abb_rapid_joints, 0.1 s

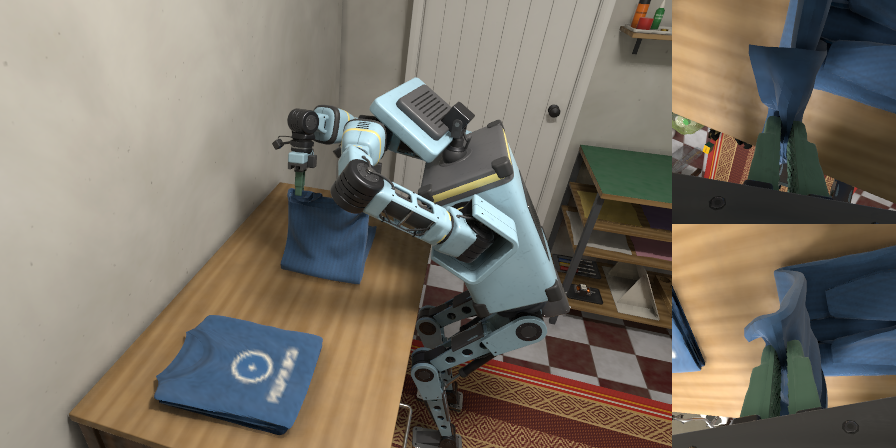R joints 136 -10 -77 44 102 -96 -124, 572 109 262, -2 26 -97, 1 -97 -26, 8. L joints 151 24 -87 112 120 -108 90, 378 105 263, 0 26 -97, 1 -97 -26, 8. Torso joints 346. Base. Camera 189 1260 899, 19 -83 -53, -97 -24 3
T_ROB_R: MoveAbsJ [136.3,-9.7,-76.9,43.6,102.1,-96.0,-123.5], vmax, fine, tool0;
T_ROB_R: g_MoveTo 7.7;
T_ROB_L: MoveAbsJ [150.5,23.5,-87.3,111.7,120.4,-107.9,90.3], vmax, fine, tool0;
T_ROB_L: g_MoveTo 7.9;
Set_torso [345.9];
Set_base [0.0,0.0,0.0];

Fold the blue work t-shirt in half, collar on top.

T_ROB_R: MoveAbsJ [135.6,-6.8,-76.5,47.7,102.0,-95.7,-122.3], vmax, fine, tool0;
T_ROB_R: g_MoveTo 6.0;
T_ROB_L: MoveAbsJ [150.4,21.7,-87.4,110.6,120.2,-107.4,91.0], vmax, fine, tool0;
T_ROB_L: g_MoveTo 6.4;
Set_base [0.0,0.2,0.0];
